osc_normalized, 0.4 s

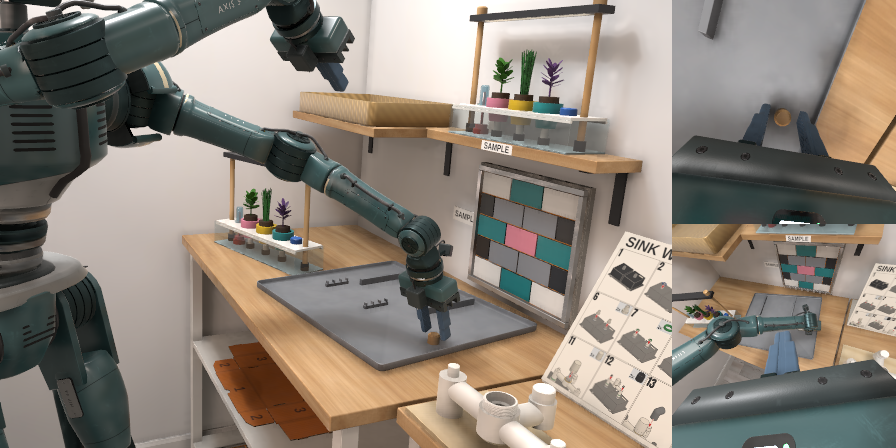R 463 231 498, 15 77 -62, 98 -18 0, 0. L 602 443 33, 15 30 -94, 90 -43 1, 39. Base. Camera 884 -705 517, -39 89 -24, 91 41 5

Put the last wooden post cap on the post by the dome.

[0.000, 0.000, 0.000, 0.000, 0.000, 0.000, 1.00, 0.001, 0.001, -0.048, 0.000, 0.000, 0.000, 0.30, 0.000, 0.000, 0.000]
